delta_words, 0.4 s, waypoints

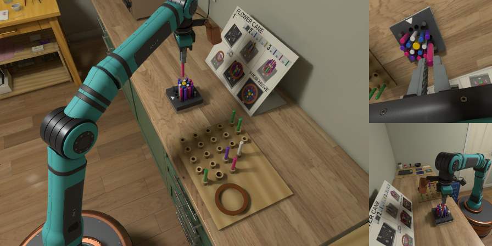R -7 658 882, 0 100 0, -24 0 97, 11. Camera 861, 0 77 64, 100 0 0

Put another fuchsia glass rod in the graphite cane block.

R right 1 down 53 near 1 close 11
